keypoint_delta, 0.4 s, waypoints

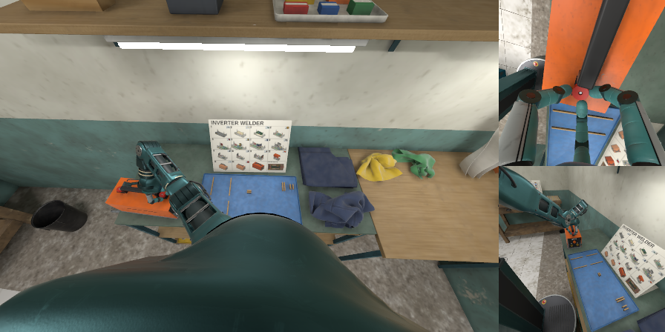R -381 696 297, 0 100 0, 35 0 94, 24, tips 0 -27 151, 19 11 151, -11 6 148. Base. Camera 844, 0 84 54, 100 0 0

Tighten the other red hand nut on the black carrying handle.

R501500500498500495502500503t500501500i502501500m498501500 B500500500
